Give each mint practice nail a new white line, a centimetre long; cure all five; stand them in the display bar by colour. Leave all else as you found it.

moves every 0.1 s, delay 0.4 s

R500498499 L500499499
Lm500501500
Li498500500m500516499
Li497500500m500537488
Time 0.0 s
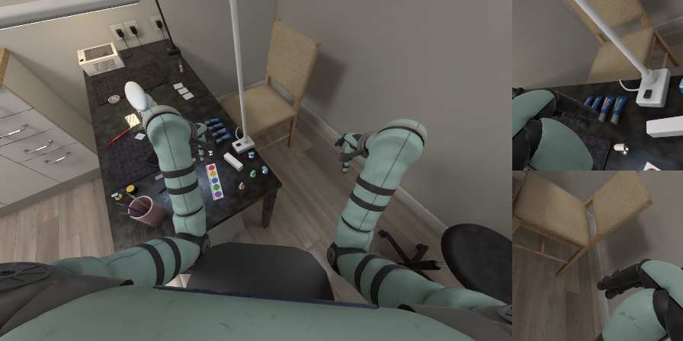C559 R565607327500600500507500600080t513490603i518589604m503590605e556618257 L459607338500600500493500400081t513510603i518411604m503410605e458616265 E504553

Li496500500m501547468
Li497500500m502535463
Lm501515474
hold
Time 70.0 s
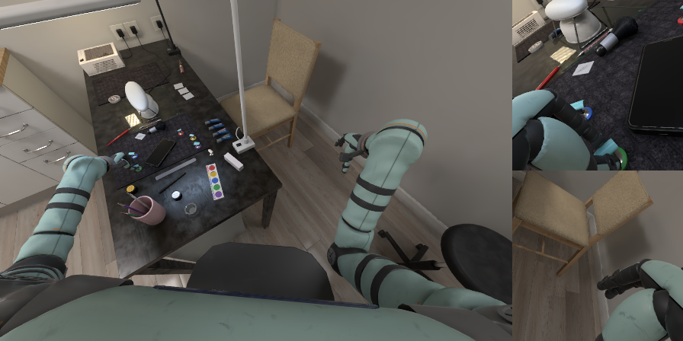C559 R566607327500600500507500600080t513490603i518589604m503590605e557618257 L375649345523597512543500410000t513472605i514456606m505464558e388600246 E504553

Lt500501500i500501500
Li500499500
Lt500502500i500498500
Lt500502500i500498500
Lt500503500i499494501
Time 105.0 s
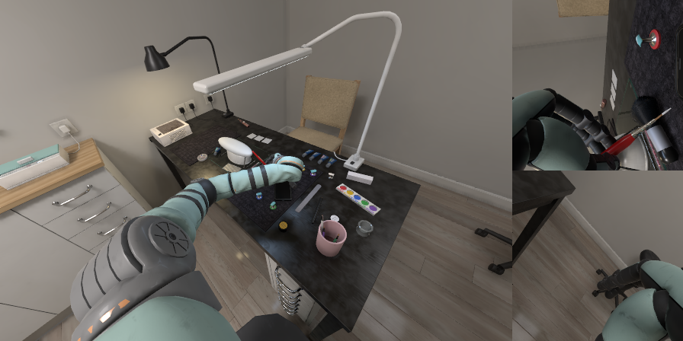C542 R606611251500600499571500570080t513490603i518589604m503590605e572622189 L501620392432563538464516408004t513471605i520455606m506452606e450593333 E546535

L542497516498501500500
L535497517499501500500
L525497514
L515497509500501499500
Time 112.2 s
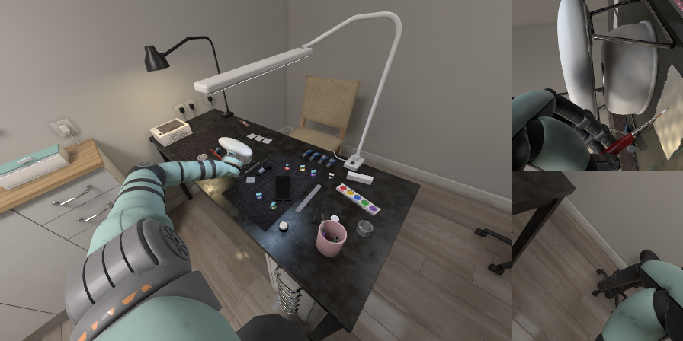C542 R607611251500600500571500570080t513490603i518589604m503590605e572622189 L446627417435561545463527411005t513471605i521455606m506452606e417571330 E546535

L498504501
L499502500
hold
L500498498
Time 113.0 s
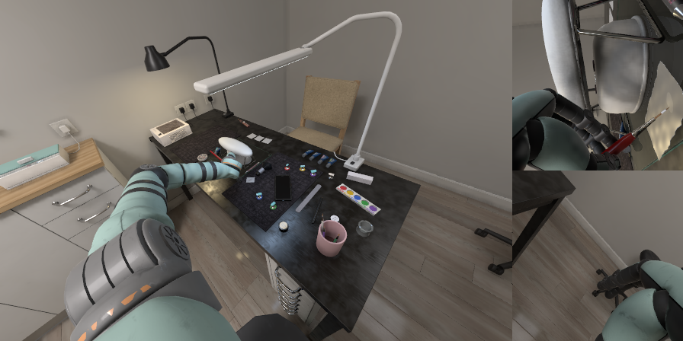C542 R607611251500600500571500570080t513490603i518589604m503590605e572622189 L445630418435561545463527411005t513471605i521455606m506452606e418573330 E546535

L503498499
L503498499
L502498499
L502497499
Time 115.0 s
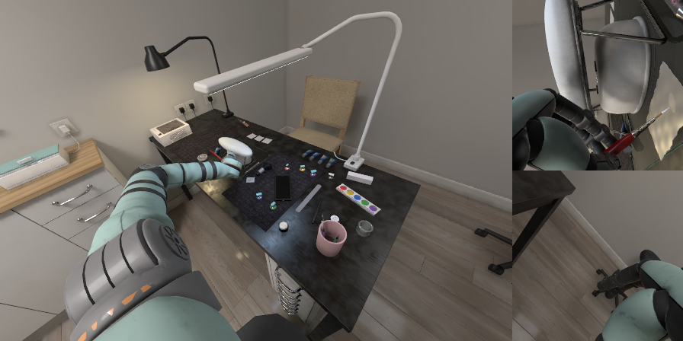C541 R607611251500600500571500570080t513490603i518589604m503590605e572622189 L445630418435561545463527411005t513471605i521455606m506452606e418573330 E546535

L503498499
L502498499
L500497499
L498496498
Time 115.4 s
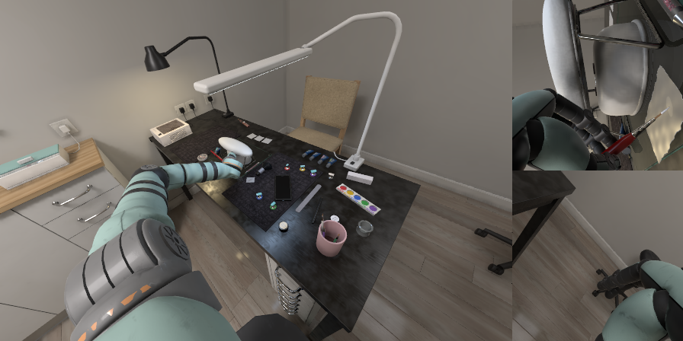C542 R607611251500600499571500570080t513490603i518589604m503590605e572622189 L446630418435561545463527411005t513471605i521455606m506452606e419573330 E546535

L495496498
L494497498
L496499499
L499500499
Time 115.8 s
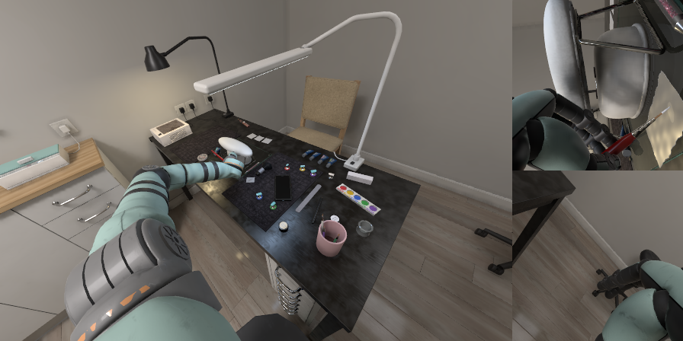C542 R607611251500600500571500570080t513490603i518589604m503590605e572622189 L447630418435561545463527411005t513471605i521455606m506452606e419574331 E546535

L502499499
L503498499
L503498499
L503498499
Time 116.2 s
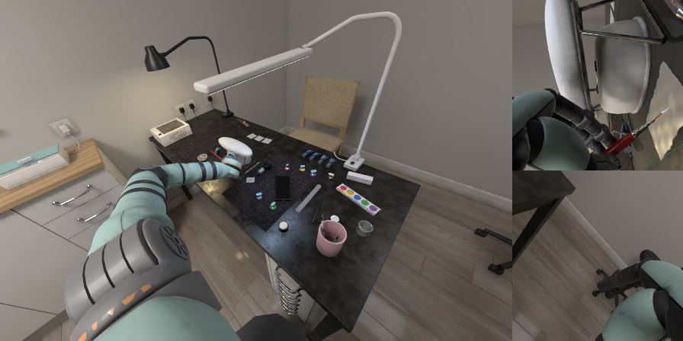C541 R607611251500600500571500570080t513490603i518589604m503590605e572622189 L445630418435561545463527411005t513471605i521455606m506452606e418573330 E546535

L503497499
L503497499
L502495498
L501490498
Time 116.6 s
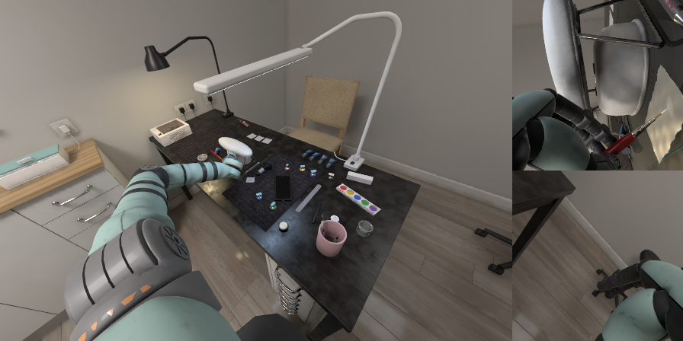C542 R607611251500600500571500570080t513490603i518589604m503590605e572622189 L446630418435561545463527411005t513471605i521455606m506452606e419574330 E546535

L503483495e498489502
L507478490e496485502
L517483478499500500500
L528492468498500500500
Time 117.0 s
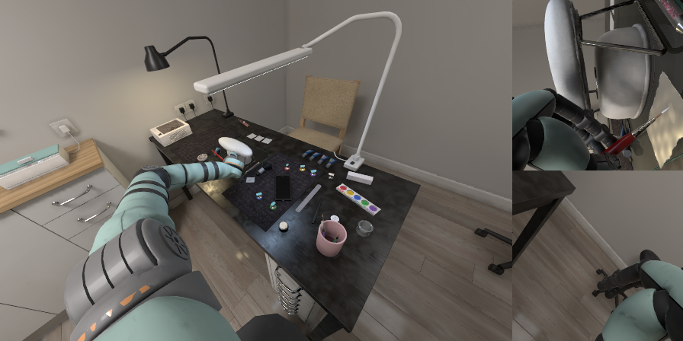C542 R607611251500600499571500570080t513490603i518589604m503590605e572622189 L447630418435561545463527411005t513471605i521455606m506452606e419574331 E546535

L536495466498500501500
L540496469498499501500
L544496475498499501500e524525505
L547497480498499501500e531526506
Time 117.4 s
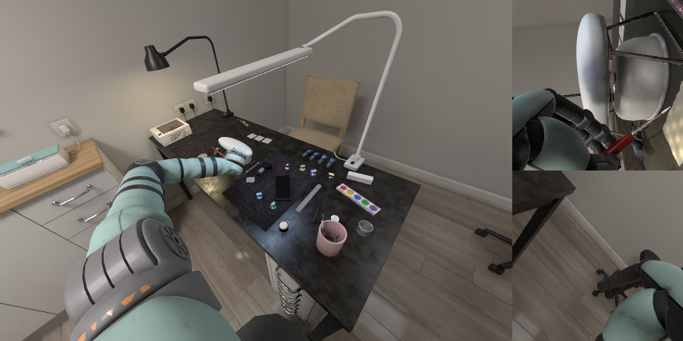C542 R607611251500600500571500570080t513490603i518589604m503590605e572622189 L451623413435562545463526411005t513471605i521455606m506452606e417569331 E546535

L549496484498500501500
L550496487498500501500
L550496489497499501500
L550496489
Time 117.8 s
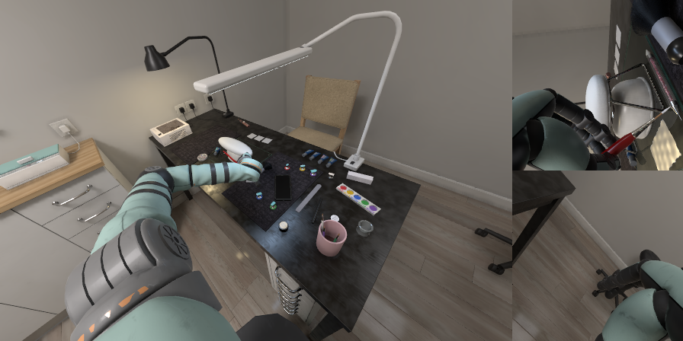C542 R607611251500600500571500570080t513490603i518589604m503590605e572622189 L468622400434562543463523410005t513471605i521455606m506452606e423577332 E546535

L550496490498500501500e549512502
L550496491498500501500e550506501
L551496493498500501500e552502499
L551496497498500501500
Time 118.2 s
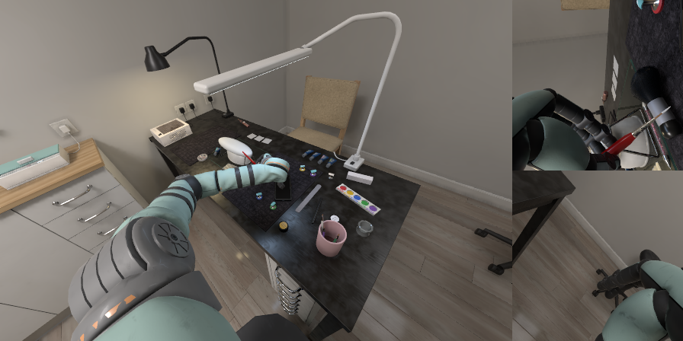C541 R607612251500600499571500570080t513490603i518589604m503590605e572622189 L490621395433563539464519409005t513471605i521455606m506452606e440588334 E546535

L549496505498501500500
L547496511498501500500
L542496515498500500500
L535496516
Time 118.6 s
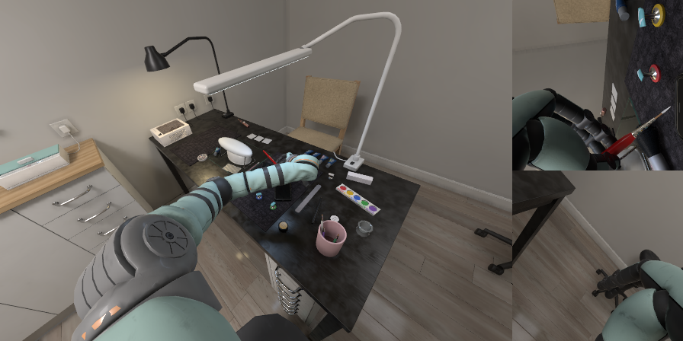C541 R607612251500600499571500570080t513490603i518589604m503590605e572622189 L513620391431563537464515408005t513471605i521455606m506452606e462592334 E546535

L525497513499501499500
L515497509
L506497505
hold
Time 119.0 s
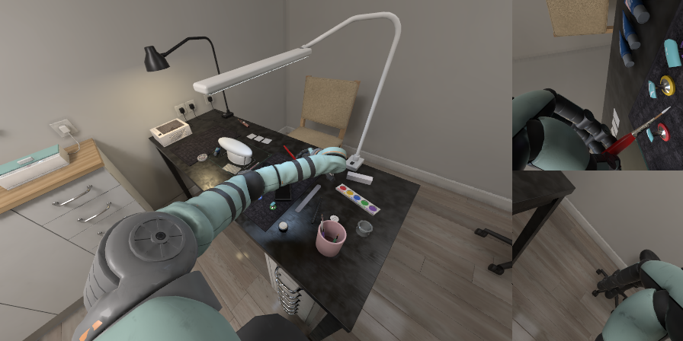C541 R606612251500600499571500570080t513490603i518589604m503590605e572622189 L533619396430563534465511407005t513471605i521455606m506452606e487585332 E546535

hold
L498499499
hold
hold
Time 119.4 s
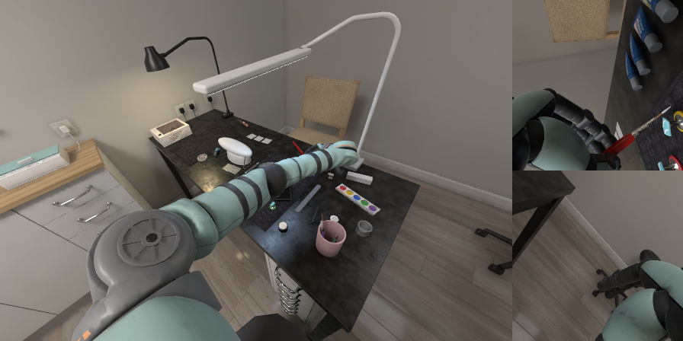C541 R606612251500600500571500570080t513490603i518589604m503590605e571622189 L542619400430563533465510407005t513471605i521455606m506452606e499579328 E546535

L498498499
L497498499
hold
hold
hold
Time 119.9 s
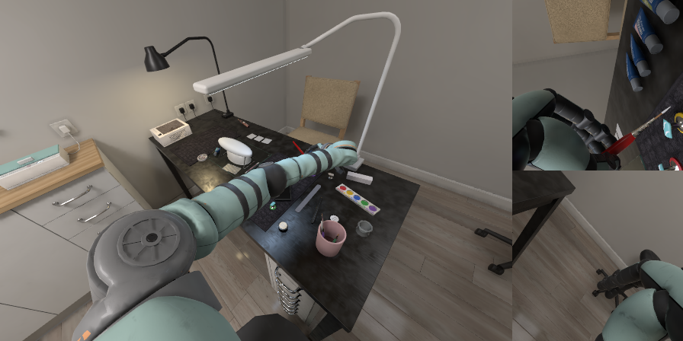C541 R606612251500600500571500570080t513490603i518589604m503590605e571622189 L542619400431564534464510407005t513471605i521455606m506452606e499579328 E546535

L500503499
L502507500
L502506499
L501504499
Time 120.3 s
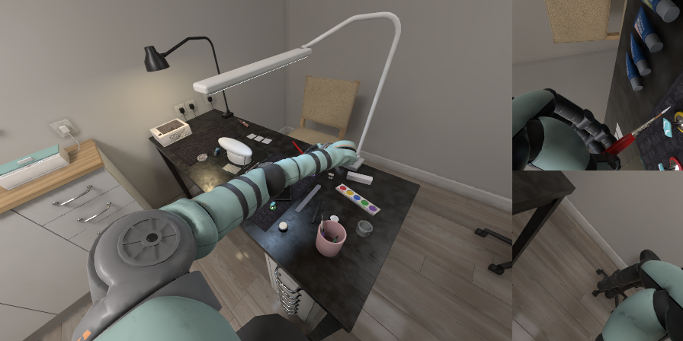C541 R606612251500600500571500570080t513490603i518589604m503590605e571622189 L541619400431564534464510407005t513471605i521455606m506452606e498579328 E546535

L500505499
L500505498
hold
L498499497
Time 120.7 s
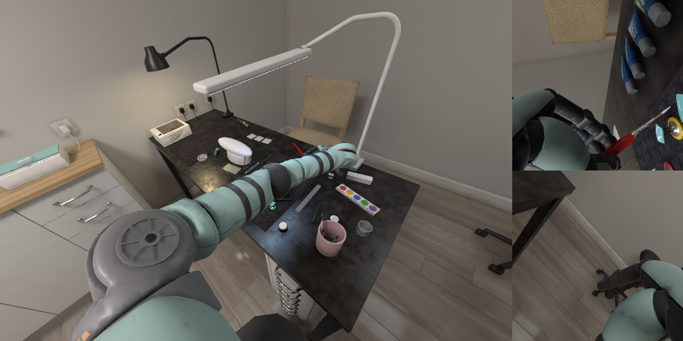C541 R606612251500600500571500570080t513490603i518589604m503590605e571622189 L542622401431564534464510407005t513471605i521455606m506452606e501578326 E546535

hold
L495498498
L495498498
L495498498
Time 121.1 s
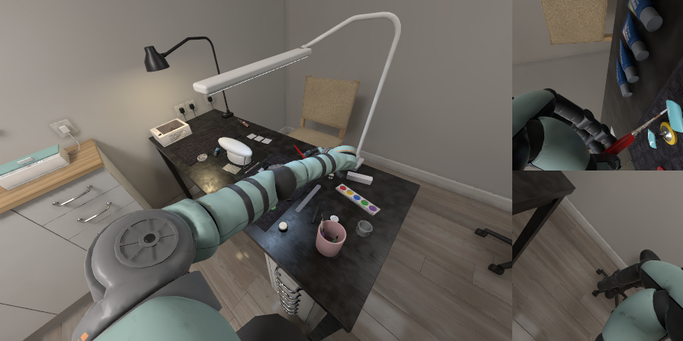C541 R606612251500600500571500570080t513490603i518589604m503590605e571622189 L543624401431564534464510407005t513471605i521455606m506452606e504578324 E546535

L495498498
L495498498
L495498498
L495498498
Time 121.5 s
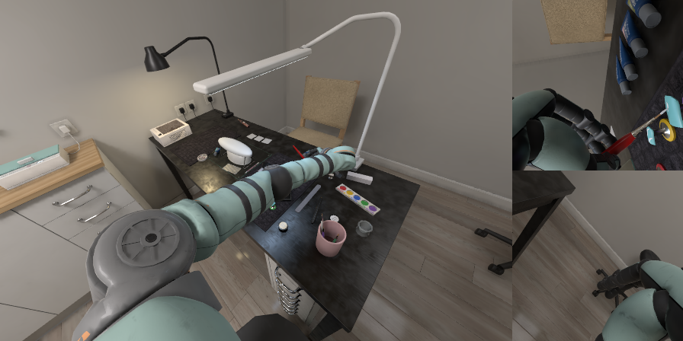C541 R606612251500600500571500570080t513490603i518589604m503590605e571622189 L542624400431564534464510407005t513471605i521455606m506452606e502579326 E546535

hold
hold
L498493499
L497488499
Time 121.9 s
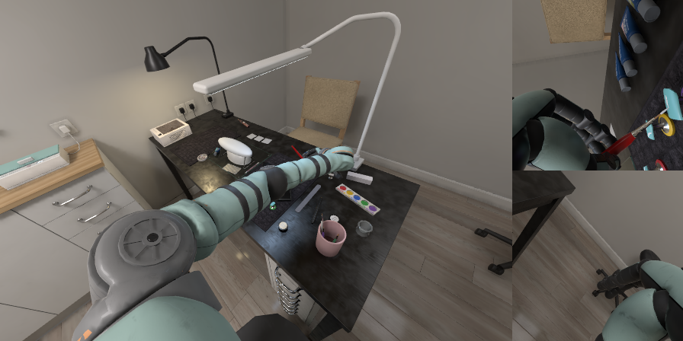C541 R606612251500600500571500570080t513490603i518589604m503590605e571622189 L541624400431564534464510407005t513471605i521455606m506452606e499580327 E546535

L498485499
L500484499
L501489499
hold
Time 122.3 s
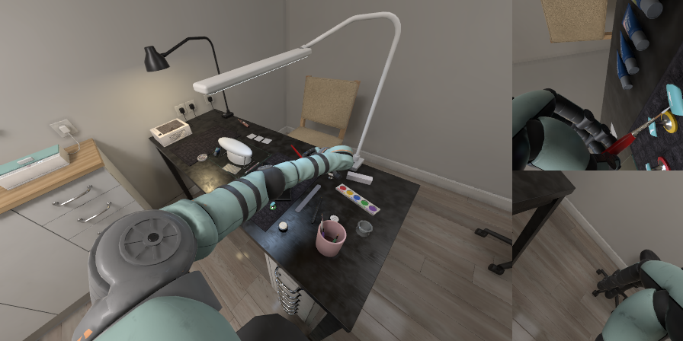C541 R606612251500600500571500570080t513490603i518589604m503590605e571622189 L540624400431564534464510407005t513471605i521455606m506452606e498581328 E546535

hold
hold
L492498506
L485499513
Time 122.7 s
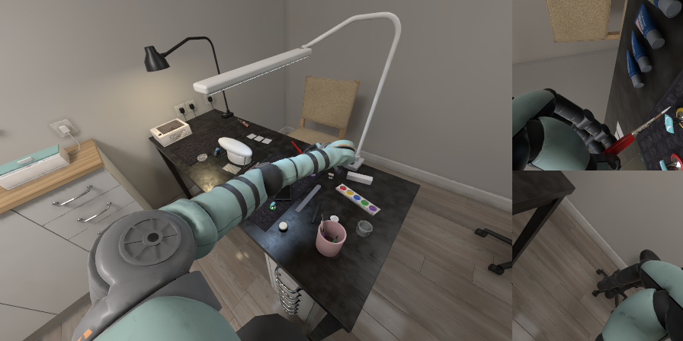C541 R606612251500600500571500570080t513490603i518589604m503590605e571622189 L540618400431564534464510407005t513471605i521455606m506452606e497580329 E546535

L481499517
L482499518
L485499514
L489498510
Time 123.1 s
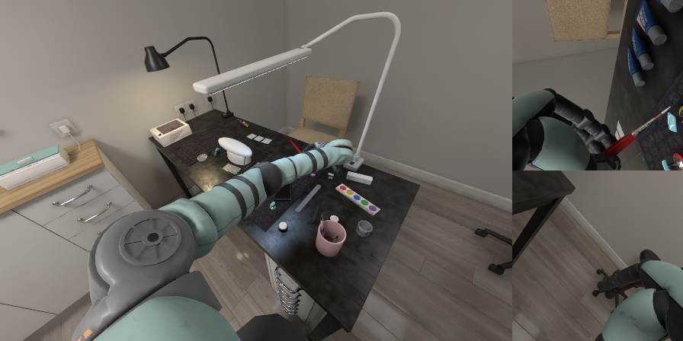C541 R606612251500600500571500570080t513490603i518589604m503590605e571622189 L538618403431564534464510407005t513471605i521455606m506452606e496579330 E546535

L494498504
hold
hold
L500502498
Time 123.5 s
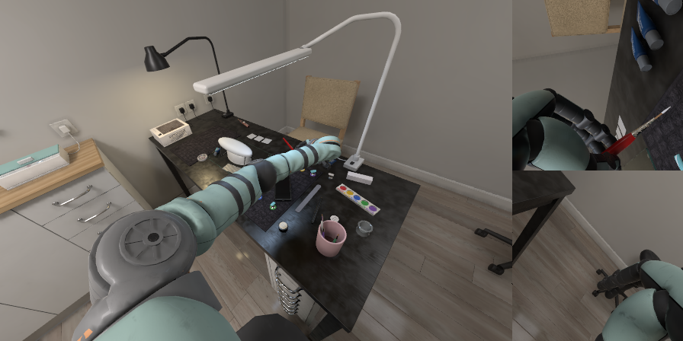C541 R606612251500600500571500570080t513490603i518589604m503590605e572622189 L532619410431564534464510407005t513471605i521455606m506452606e493578332 E546535

L501506497
L501506496
L501505497
L501505497
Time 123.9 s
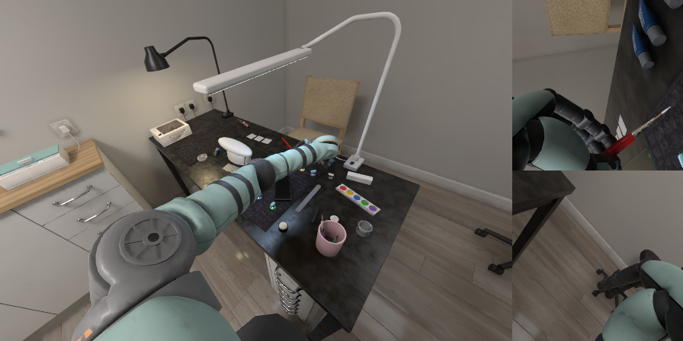C541 R606612251500600500571500570080t513490603i518589604m503590605e572622189 L531619411431564534464510407005t513471605i521455606m506452606e492578332 E546535

L500505497
hold
hold
L497498499
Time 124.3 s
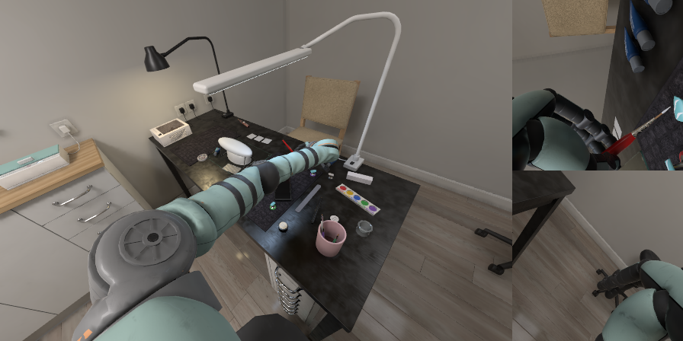C541 R606612251500600500571500570080t513490603i518589604m503590605e571622189 L532623410431564534464510407005t513471605i521455606m506452606e495579331 E546535

L496498499
L495498499
L495498499
L496498499
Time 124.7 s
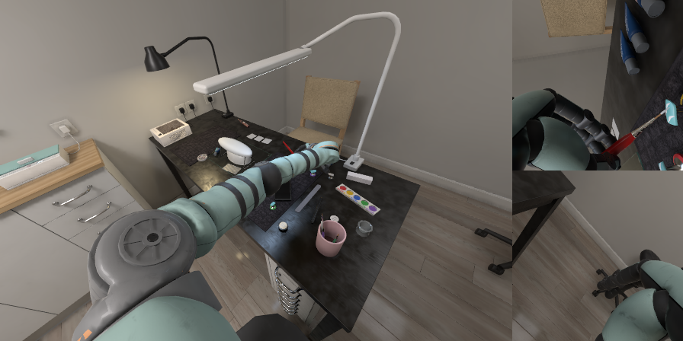C541 R606612251500600500571500570080t513490603i518589604m503590605e571622189 L532624410431564534464510407005t513471605i521455606m506452606e496579330 E546535

L496498499
L496498499e499497502
L496498499
L497498499
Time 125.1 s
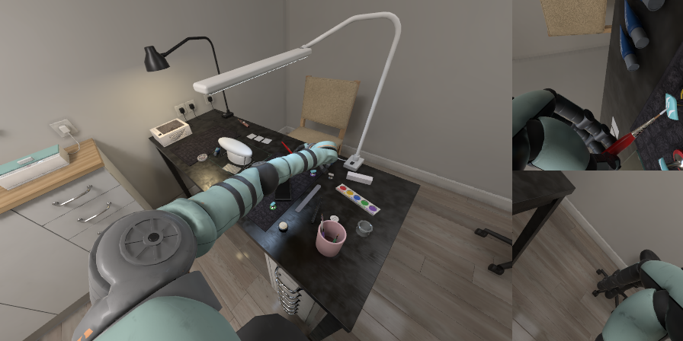C541 R606612251500600500571500570080t513490603i518589604m503590605e571622189 L531624410431564534464510407005t513471605i521455606m506452606e494580331 E546535

L497497499
L497493499
L497488499
L499485498
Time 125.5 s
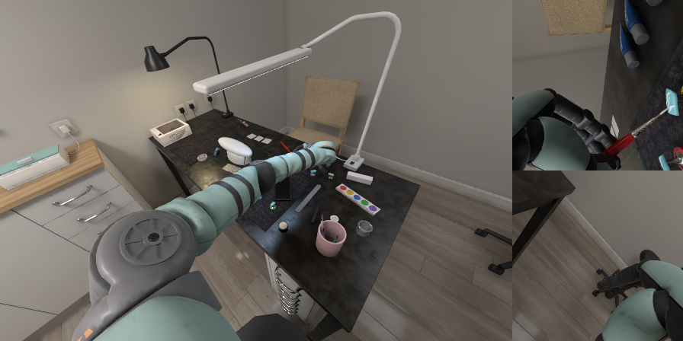C541 R606612251500600500571500570080t513490603i518589604m503590605e571622189 L530624411431564534464510407005t513471605i521455606m506452606e492579332 E546535

L501484498
L500489498
hold
hold
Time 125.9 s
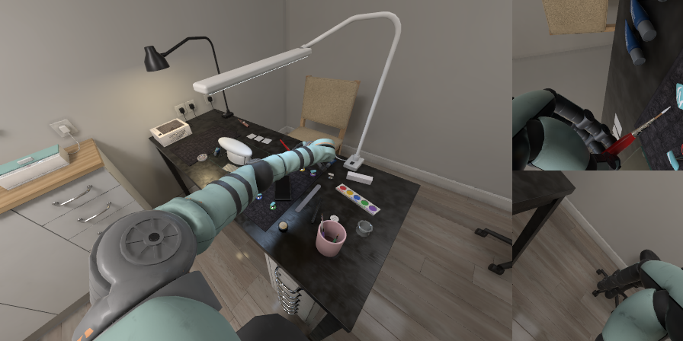C541 R606612251500600500571500570080t513490603i518589604m503590605e571622189 L529621411431564534464510407005t513471605i521455606m506452606e491579333 E546535

L497499502498506503500
L494499504496511505500
L493499505496513506500
L493498506496514506500
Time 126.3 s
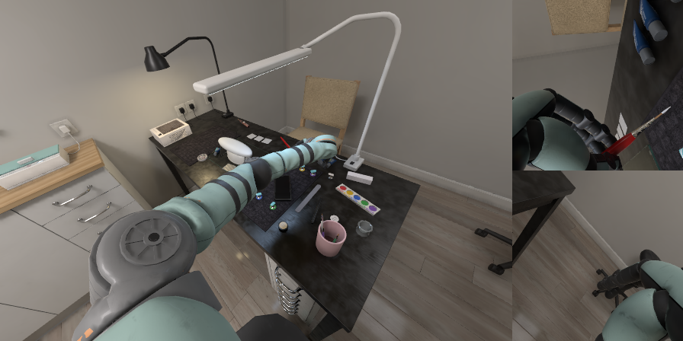C541 R606612251500600500571500570080t513490603i518589604m503590605e571622189 L530618411431564534464510407005t513471605i521455606m506452606e490578334 E546535

L493499505496514506500
L493499505496514506500
L493499506496514506500
L493499506496514506500
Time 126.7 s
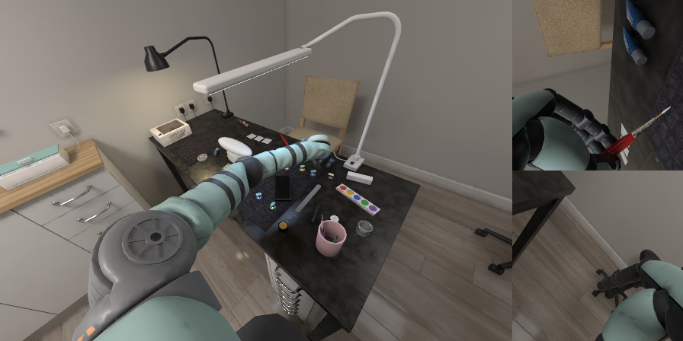C541 R606612251500600500571500570080t513490603i518589604m503590605e572622189 L528619413432560542449502414005t513471605i521455606m506452606e484578336 E546535

L493498506496513506500
L493498506495513505500
L493499505495514505500
L493499505496513505500
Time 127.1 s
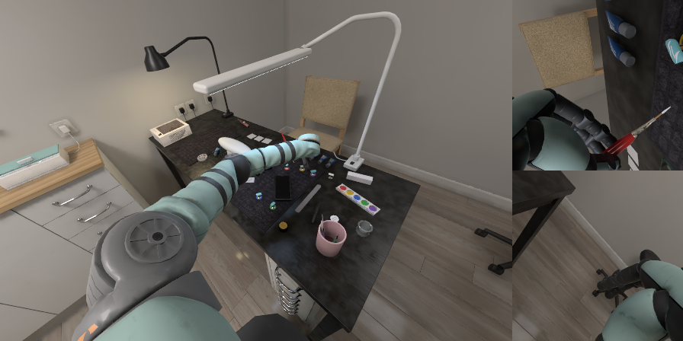C541 R606612251500600500571500570080t513490603i518589604m503590605e572622189 L525619417437557552432492427005t513471605i521455606m506452606e475577339 E546535

L495498503498508503500
hold
hold
hold
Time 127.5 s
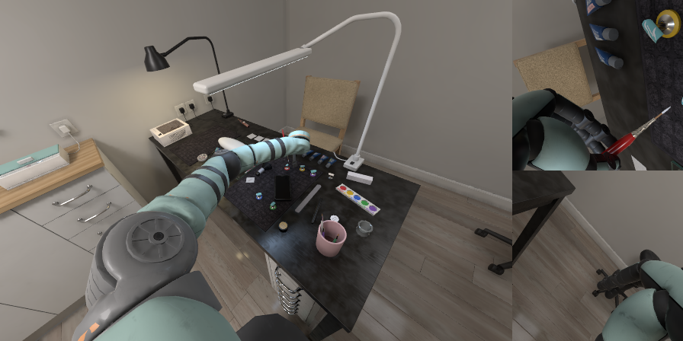C541 R606612251500600500571500570080t513490603i518589604m503590605e572622189 L523619420444556561420481444005t513471605i521455606m506452606e469574341 E546535

hold
hold
L501498498
hold
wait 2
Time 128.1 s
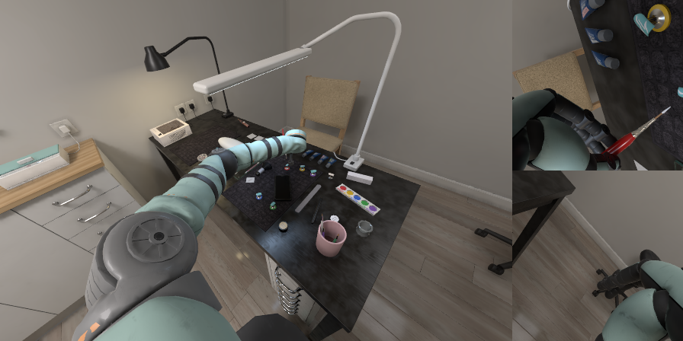C541 R606612251500600500571500570080t513490603i518589604m503590605e572622189 L522619421446555563418479448005t513471605i521455606m506452606e466573342 E546535

L498502498e503498501
L496506497500500501500
L496507496
L497506496
L498505497
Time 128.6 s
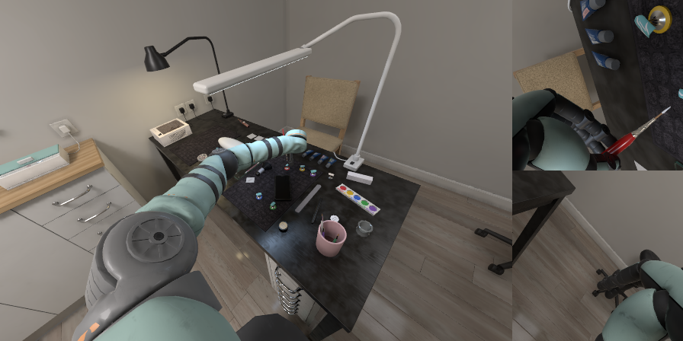C541 R606612251500600500571500570080t513490603i518589604m503590605e572622189 L522619420446555563418479448005t513471605i521455606m506452606e467573342 E546535

L500505497
hold
L500499499
L500498500
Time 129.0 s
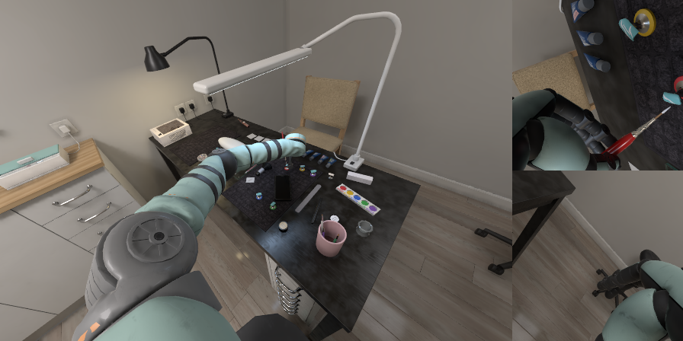C541 R606612251500600500571500570080t513490603i518589604m503590605e572622189 L521623419445555563418478448005t513471605i521455606m506452606e466574342 E546535

L501498501
L501498501
L501498501
L502498502
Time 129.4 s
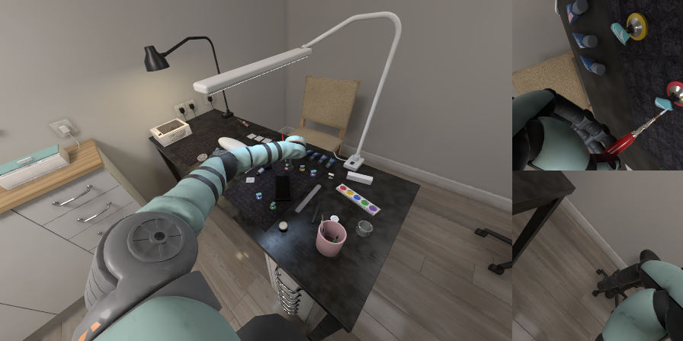C541 R606612251500600500571500570080t513490603i518589604m503590605e572622189 L521625419445555563418478448005t513471605i521455606m506452606e466575341 E546535

hold
L501498501
L501498501
hold
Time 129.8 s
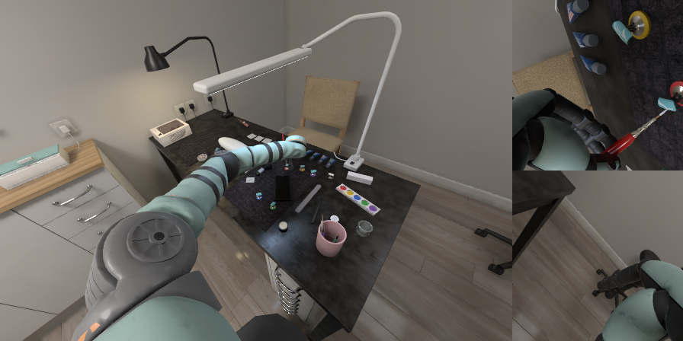C541 R606612251500600500571500570080t513490603i518589604m503590605e572622189 L522625420445555563418478448005t513471605i521455606m506452606e468575341 E546535

L500497499
L500493500
L499488500
L499484499
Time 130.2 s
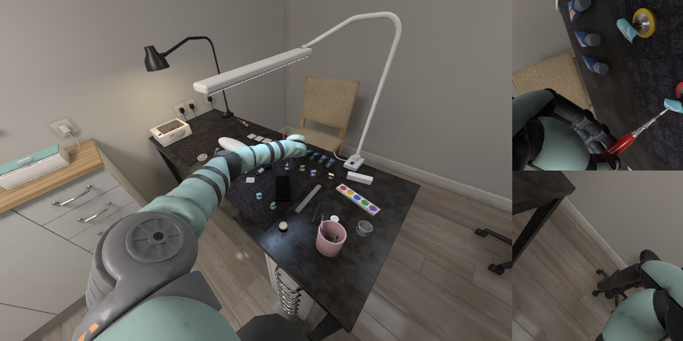C541 R606612251500600500571500570080t513490603i518589604m503590605e572622189 L523625421445555563418478448005t513471605i521455606m506452606e470575341 E546535

L499484497
L499489497
hold
hold
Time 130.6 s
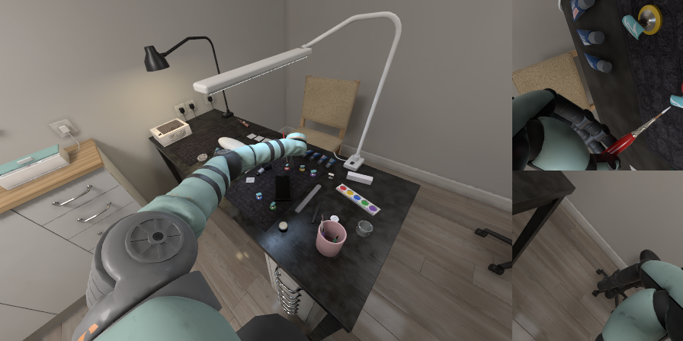C541 R606612251500600500571500570080t513490603i518589604m503590605e572622189 L523623422445555563418478448005t513471605i521455606m506452606e469574341 E546535

hold
L490494491501497498500
L480491483502495497500
L470488478503494496500
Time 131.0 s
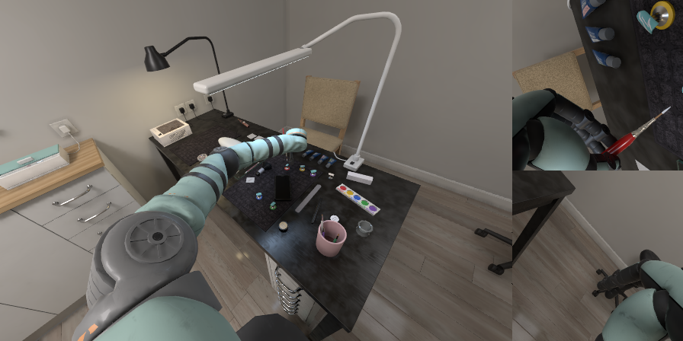C541 R606612251500600500571500570080t513490603i518589604m503590605e572622189 L523619422445555563418478448005t513471605i521455606m506452606e468572342 E546535

L464487474504492495500
L459488475505490494500
L455491478506489494500e459492495
L453494484506489494500e462489494
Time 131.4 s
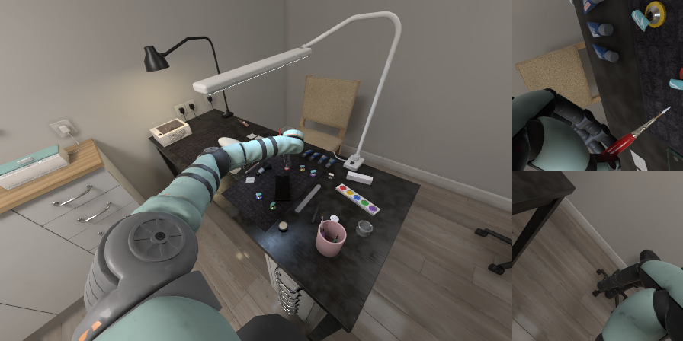C541 R606612251500600500571500570080t513490603i518589604m503590605e571622189 L517617417444556561420482443005t513471605i521455606m506452606e461572342 E546535

L452496489505489493500e465488492
L450499493505488493500e468488491
L449501496506488494500
L450504500506488494500
